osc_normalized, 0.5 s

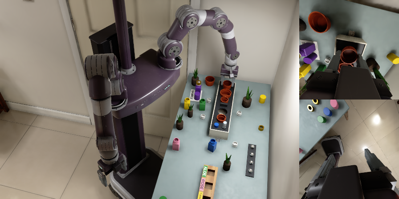R 299 -404 1054, 0 0 -100, 0 -100 0, 94. L 215 523 894, 0 0 -100, 87 50 1, 51. Base. Camera 954 -762 2210, -53 47 -71, 70 71 -5

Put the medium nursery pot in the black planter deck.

[0.000, 0.000, 0.000, 0.000, 0.000, 0.000, -1.00, -0.001, -0.003, -0.069, 0.000, 0.000, 0.000, -0.03, 0.000, 0.000, 0.000]
